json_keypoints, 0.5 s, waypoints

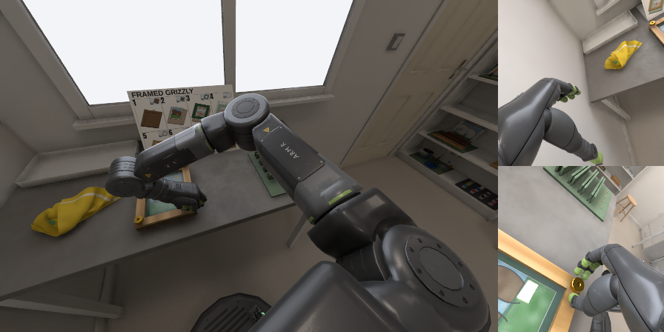R 447 -88 48, 0 0 -100, -27 -96 0, 31, tips 15 24 124, 24 70 126, 6 70 126, -10 40 66, -21 39 60. L 298 408 348, 0 0 -100, -100 0 0, 96, tips 15 12 123, 21 -106 124, 4 -106 125, -13 -107 122, -28 -104 102. Base. Head -36 41. Camera 109 -47 542, 55 -45 -71, -59 -81 6
{"right": {"points": [447.6, -88.3, 167.7, 454.0, -63.3, 47.8, 440.5, -112.1, 47.6], "thumb": [14.8, 24.2, 124.3], "index": [23.6, 69.9, 125.7], "middle": [6.2, 69.7, 125.6], "ring": [-9.9, 40.5, 66.4], "little": [-21.4, 38.6, 59.8]}, "left": {"points": [298.4, 407.8, 467.9, 240.3, 407.6, 347.9, 356.3, 407.6, 347.9], "thumb": [15.0, 12.0, 123.1], "index": [21.1, -105.6, 124.2], "middle": [4.0, -106.2, 125.3], "ring": [-12.6, -106.9, 121.5], "little": [-28.2, -104.4, 102.2]}, "base": [0.0, 0.0, 0.000], "head": [-0.630, 0.707]}

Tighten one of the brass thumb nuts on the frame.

{"right": {"points": [448.0, -88.8, 168.2, 428.4, -72.9, 48.1, 468.2, -104.4, 48.2], "thumb": [14.9, 24.0, 124.3], "index": [24.0, 70.6, 125.7], "middle": [6.1, 69.7, 125.6], "ring": [-9.9, 40.6, 66.0], "little": [-21.0, 39.1, 59.4]}, "left": {"points": [298.1, 407.6, 468.0, 240.1, 407.5, 348.0, 356.1, 407.5, 348.0]}, "base": [0.0, 0.1, 0.000]}
